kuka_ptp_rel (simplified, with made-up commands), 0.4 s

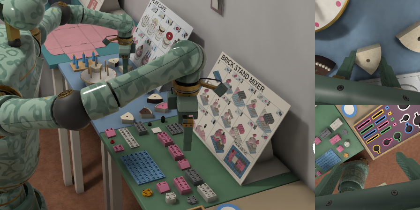R joints 135 41 -103 61 -125 136 149, 604 -355 339, 0 0 -100, 0 -100 0, 110. L joints 99 79 -104 64 122 -85 5, 458 642 21, 0 0 -100, 7 100 0, 45. Torso joints 197. Base. Camera 461 -1454 1081, 6 86 -51, 100 -6 1

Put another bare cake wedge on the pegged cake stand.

R: PTP_REL {A1 0.01, A2 0.03, A3 0.01, A4 0.05, A5 0.00, A6 0.00, A7 0.02}
L: PTP_REL {A1 6.61, A2 4.39, A3 4.38, A4 6.68, A5 0.47, A6 -12.72, A7 5.67}
L: GRIP(40.0)
